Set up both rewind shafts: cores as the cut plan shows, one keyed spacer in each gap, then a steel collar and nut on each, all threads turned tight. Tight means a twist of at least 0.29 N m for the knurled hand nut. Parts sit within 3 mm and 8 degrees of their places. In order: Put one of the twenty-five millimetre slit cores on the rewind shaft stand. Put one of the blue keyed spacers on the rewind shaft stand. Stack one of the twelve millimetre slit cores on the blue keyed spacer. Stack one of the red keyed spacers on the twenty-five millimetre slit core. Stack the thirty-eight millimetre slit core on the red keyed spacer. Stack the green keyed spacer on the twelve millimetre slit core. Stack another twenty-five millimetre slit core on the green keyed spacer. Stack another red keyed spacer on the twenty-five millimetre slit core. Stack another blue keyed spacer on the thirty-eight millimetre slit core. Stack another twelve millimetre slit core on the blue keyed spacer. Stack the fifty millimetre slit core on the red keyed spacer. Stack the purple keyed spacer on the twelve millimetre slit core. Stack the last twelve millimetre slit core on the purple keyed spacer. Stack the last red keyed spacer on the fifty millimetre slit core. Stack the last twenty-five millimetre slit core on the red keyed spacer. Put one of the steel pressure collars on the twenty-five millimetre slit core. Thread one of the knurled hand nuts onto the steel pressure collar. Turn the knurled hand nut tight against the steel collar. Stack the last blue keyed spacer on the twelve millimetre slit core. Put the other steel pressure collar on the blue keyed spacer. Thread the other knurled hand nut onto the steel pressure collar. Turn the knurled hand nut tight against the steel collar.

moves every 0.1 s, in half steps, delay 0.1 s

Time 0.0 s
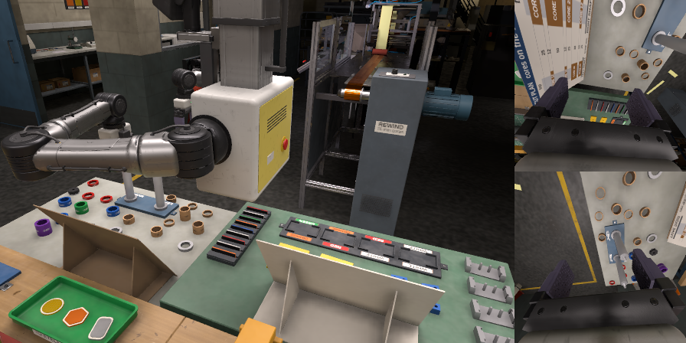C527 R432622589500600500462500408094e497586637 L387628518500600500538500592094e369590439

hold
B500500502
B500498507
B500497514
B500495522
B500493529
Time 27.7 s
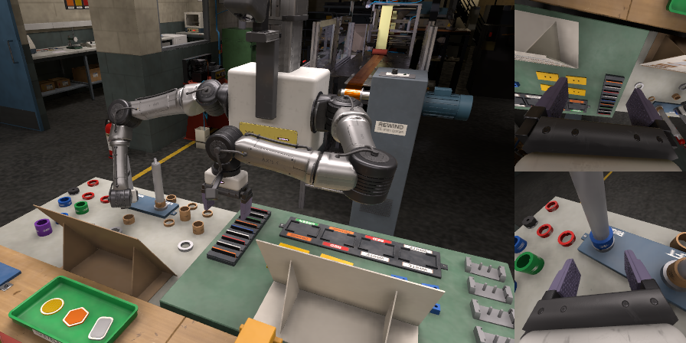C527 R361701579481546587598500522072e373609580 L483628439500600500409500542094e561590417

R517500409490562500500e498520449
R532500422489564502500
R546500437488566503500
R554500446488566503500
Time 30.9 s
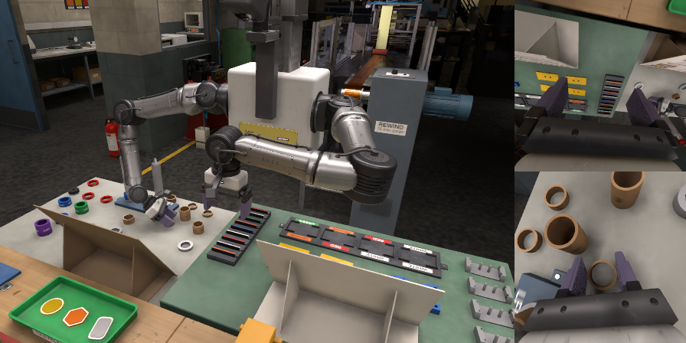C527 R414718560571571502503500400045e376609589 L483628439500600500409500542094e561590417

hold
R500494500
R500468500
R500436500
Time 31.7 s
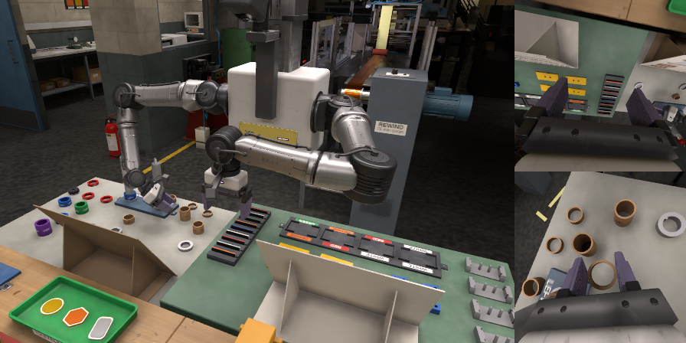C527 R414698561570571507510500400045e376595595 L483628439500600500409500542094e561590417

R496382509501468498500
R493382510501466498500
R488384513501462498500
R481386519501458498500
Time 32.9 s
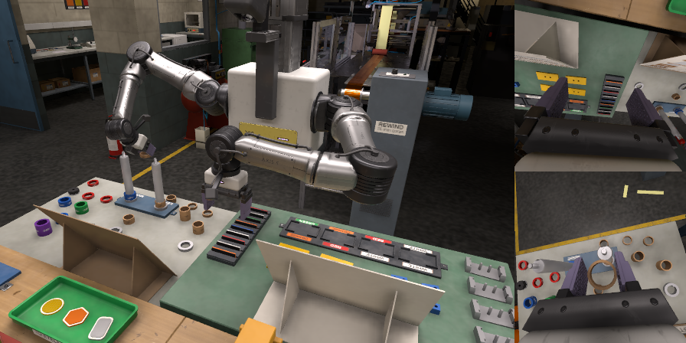C527 R389646582527571565592500462045e388560612 L483628439500600500409500542094e561590417

R403502573502430501500e521470513
R401504574501432498500
R400508573500438500500
R406512568502446501500
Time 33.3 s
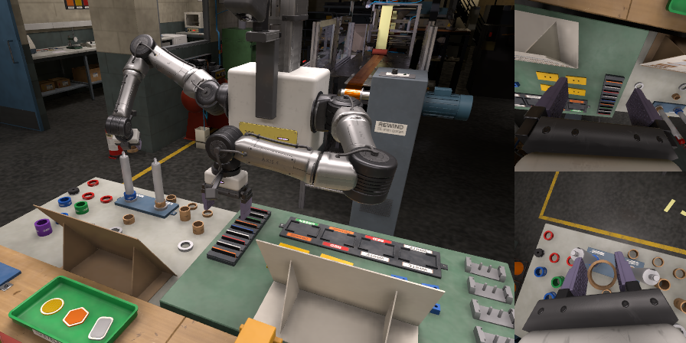C527 R370647596495571570600499508045e392554614 L483628439500600500409500542094e561590417

R427518553502460501500
R449524537500474500500
R473520520500486500500
hold
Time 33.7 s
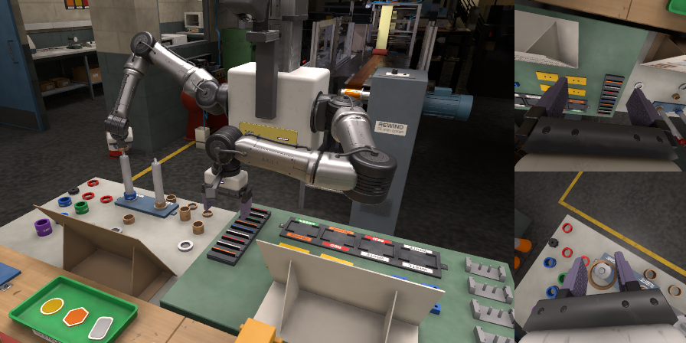C527 R356651606477571567595500532045e393551614 L483628439500600500409500542094e561590417

R499502502
hold
R498502499
R500514500
R500526500
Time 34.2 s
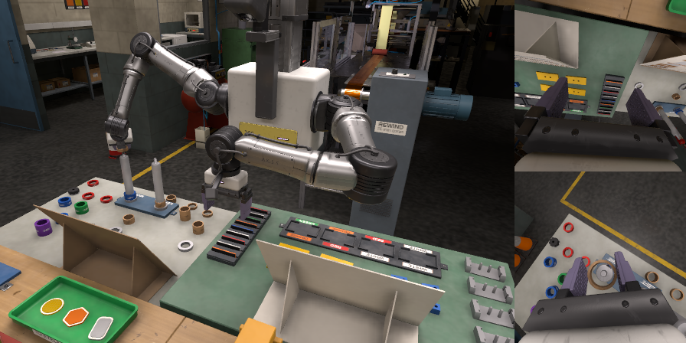C527 R355652606476571567594500533045e393552613 L483628439500600500409500542094e561590417

R502534501
R500532500
R500524500e492520501
R500518500
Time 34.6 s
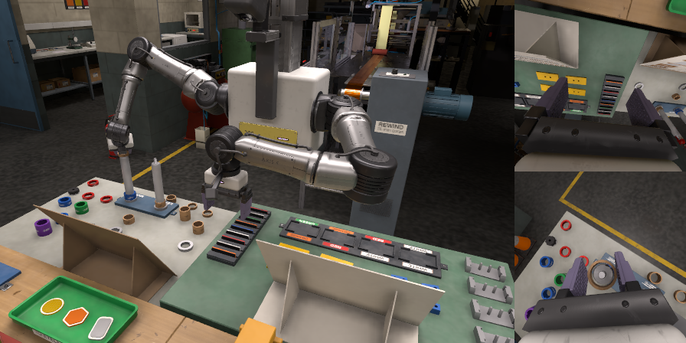C527 R355658606476570567594500533045e390556612 L483628439500600500409500542094e561590417

R500516500
R500518500
R500518500
R500516500500500500508
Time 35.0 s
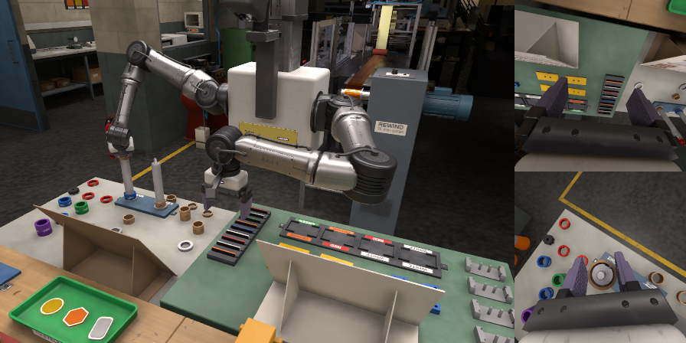C527 R355662606476571567594500533045e389559612 L483628439500600500409500542094e561590417

R500510500
hold
R500498500510500503500
R501496498521500508500
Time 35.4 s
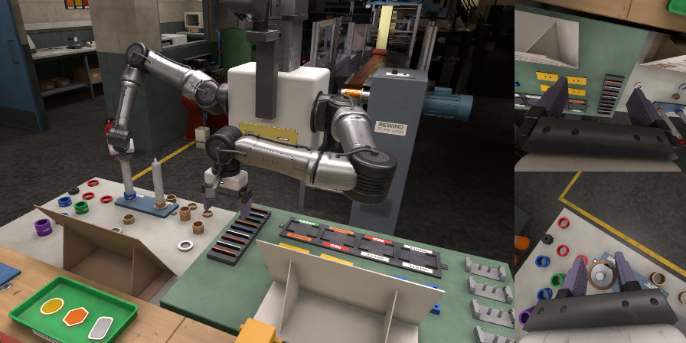C527 R355663606476570567594500533045e387560611 L483628439500600500409500542094e561590417

R501496498529500511500
R500496497530500510500
R500498497530500510500
R500498497529500511500
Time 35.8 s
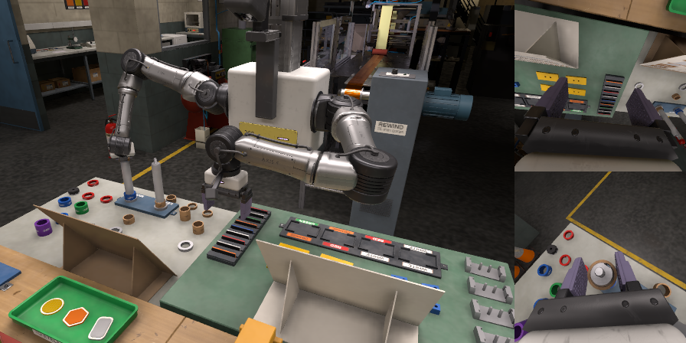C527 R356662606472554579594499534046e384566608 L483628439500600500409500542094e561590417

R500498497529500511500
R501496498526500509500
R500498500506500502500
R499504502488500496490
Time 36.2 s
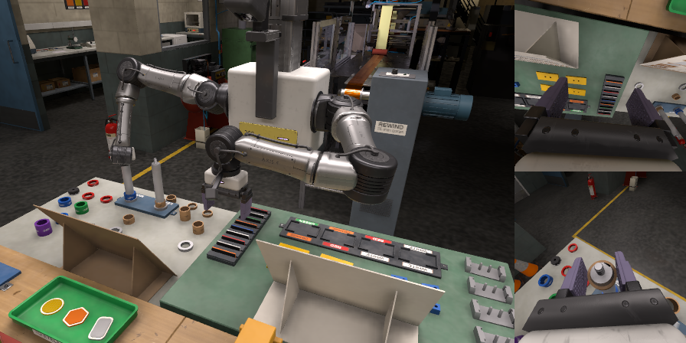C527 R356662605469536588594500534045e380573604 L483628439500600500409500542094e561590417

R499520502485500494500
R500536500492500497500
R500556500
R500568500
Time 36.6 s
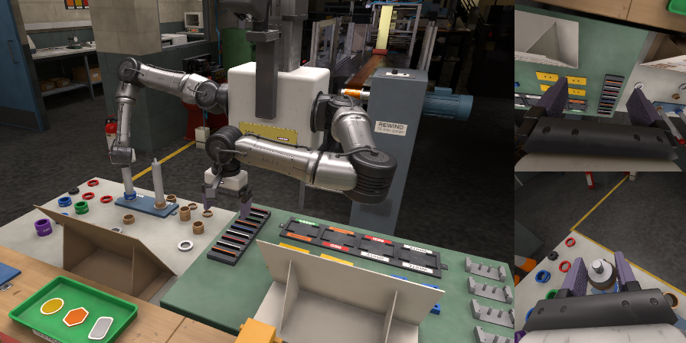C527 R356667605470544585594500534045e380574604 L483628439500600500409500542094e561590417

R500576500
R500576500
R500576500
R500576500
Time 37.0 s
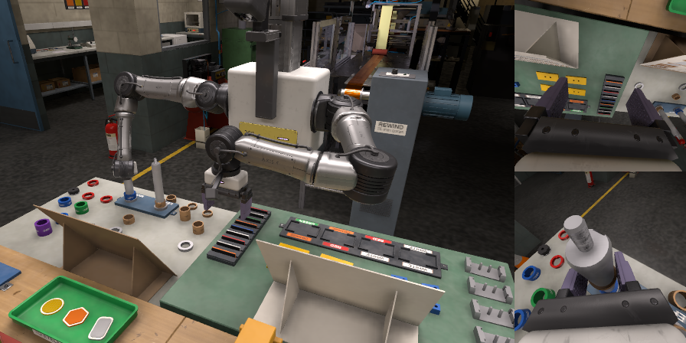C527 R356682605470544585594500533045e377586599 L483628439500600500409500542094e561590417

R500576500
R500572500
R500562500
R500548500
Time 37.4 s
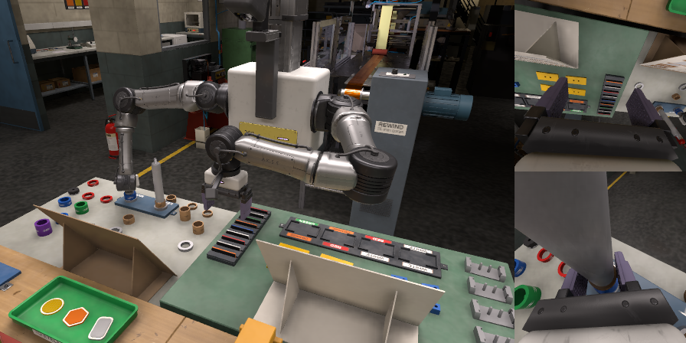C527 R356698605470544585594500533044e376599594 L483628439500600500409500542094e561590417

R500532500
R500518500500500500520
hold
R500502500
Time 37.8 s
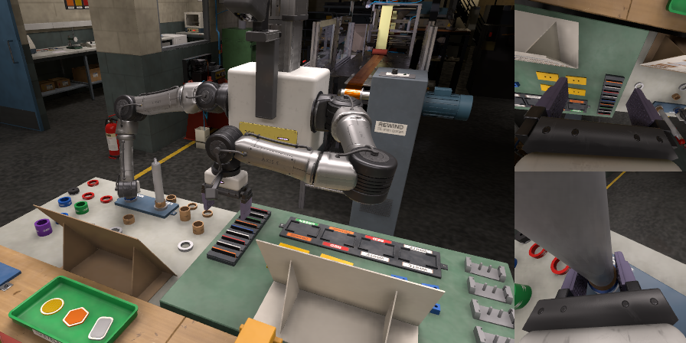C527 R356703605470544585594500534046e376606592 L483628439500600500409500542094e561590417

hold
hold
hold
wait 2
R509486474
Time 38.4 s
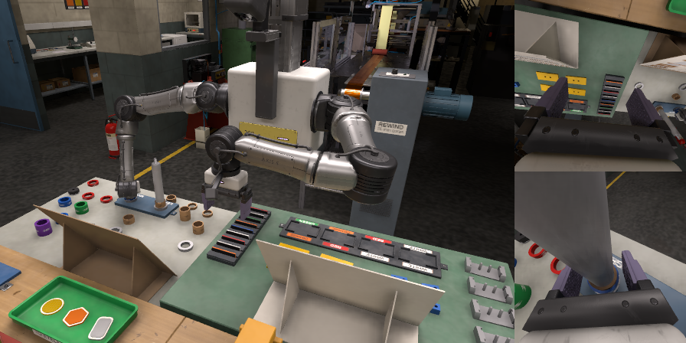C527 R356704606470544585594500534064e376606592 L483628439500600500409500542094e561590417

R516470447
R521460421
R513458411498502499500
R491468404496504499500
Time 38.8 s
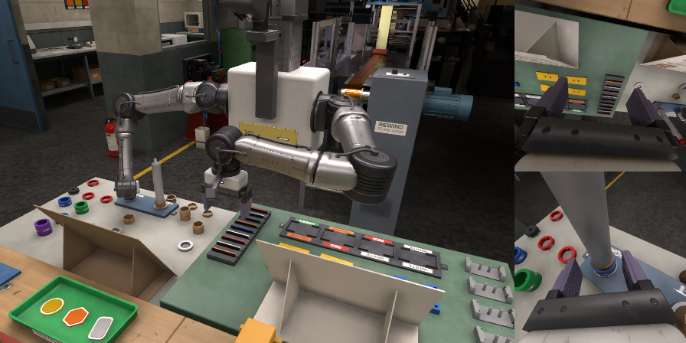C527 R359698594470544585594500534064e376604591 L483628439500600500409500542094e561590417

R462482406494506498504
R438494412492508497500
R424502425490510497500e492522457
R408508453485512497500e495518466
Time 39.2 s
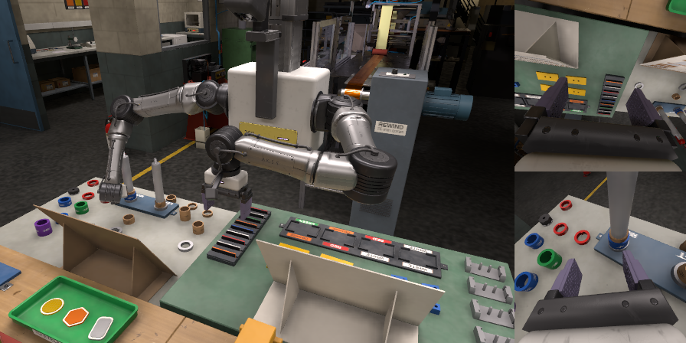C527 R351694575475549584596500529068e375607587 L483628439500600500409500542094e561590417

R400510481482514497500e496514472
R401512520481516496500
R408514544480516497500
R425514572481516499500
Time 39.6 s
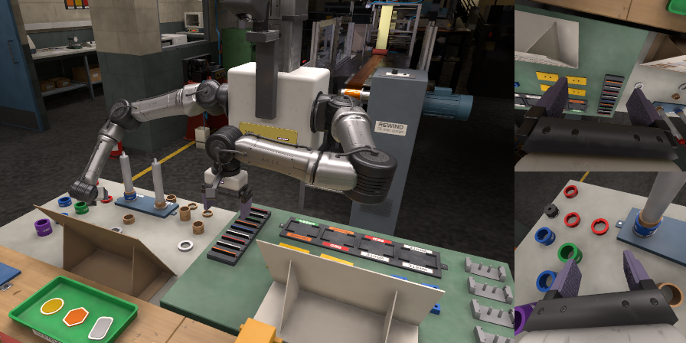C527 R331696573485559579598500518068e374610580 L483628438500600500409500542094e561590417

R450514590482514497500
R482514603486510499500
R505514608490508500500
R517526602493506500500
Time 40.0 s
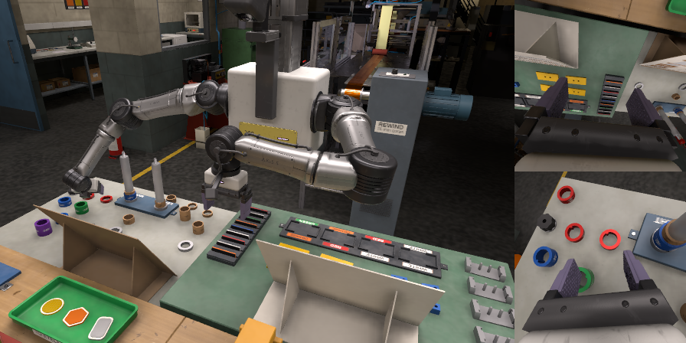C527 R323699591493568573600500509068e374609584 L483628439500600500409500542094e561590417

R520540589493504500500
R515548561
R507546538
R504530515
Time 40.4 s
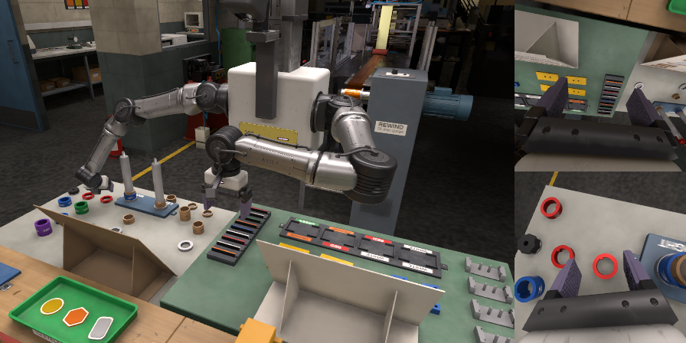C527 R326707608496571571600500506068e376609589 L483628439500600500409500542094e561590417

hold
hold
hold
R500512503500502500497
